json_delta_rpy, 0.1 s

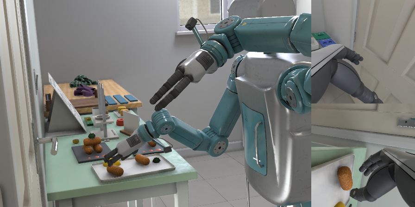R 573 -199 61, 45 -61 -65, 80 60 -1, 46, tips 15 16 125, 21 77 126, 4 77 126. L 465 329 378, 73 -21 -65, -25 -97 3, 96, tips 15 12 123, 21 -106 124, 4 -106 125. Base. Camera 564 1204 537, -10 -98 -20, -99 11 -5

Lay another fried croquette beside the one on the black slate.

{"right": {"position": {"x": 1.2, "y": -1.8, "z": -3.6}}}
